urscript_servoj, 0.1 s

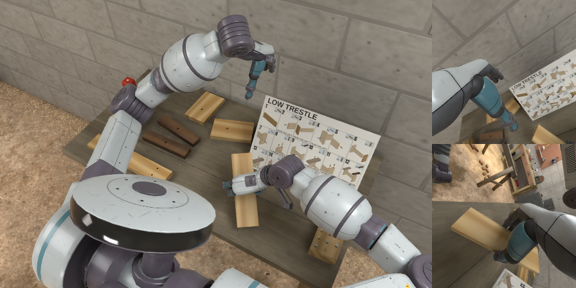R joints 103 46 -84 123 93 -49 -63, 570 27 106, 39 24 -89, -56 83 -1, 68, tips 23 14 154, 31 102 155, 7 102 154. L joints 113 28 -47 104 54 -113 53, 752 77 448, 0 0 -100, -100 0 0, 119, tips 22 14 152, 30 -130 154, 6 -130 154. Torso joints 409. Base. Camera -73 -300 1222, 53 36 -77, 51 -86 -4
servoj([1.8034, 0.8061, -1.4682, 2.1406, 1.6158, -0.8580, -1.0989]) # right
rq_move(109) # right
set_thumb([0.023, 0.014, 0.154]) # right
set_index([0.031, 0.102, 0.155]) # right
set_middle([0.007, 0.102, 0.154]) # right
servoj([1.9645, 0.4877, -0.8161, 1.8089, 0.9501, -1.9766, 0.9273]) # left
rq_move(0) # left
set_thumb([0.022, 0.014, 0.152]) # left
set_index([0.030, -0.130, 0.154]) # left
set_middle([0.006, -0.130, 0.154]) # left
set_torso([0.409])
set_base([0.000, 0.000, 0.0000])

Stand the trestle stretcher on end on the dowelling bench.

servoj([1.7736, 0.8629, -1.4573, 2.2101, 1.5010, -0.7386, -1.1101]) # right
rq_move(141) # right
set_thumb([0.028, 0.069, 0.137]) # right
set_index([0.030, 0.064, 0.146]) # right
set_middle([0.007, 0.083, 0.150]) # right
servoj([1.9637, 0.4878, -0.8171, 1.8094, 0.9494, -1.9766, 0.9274]) # left
set_base([0.000, 0.000, -0.0001])
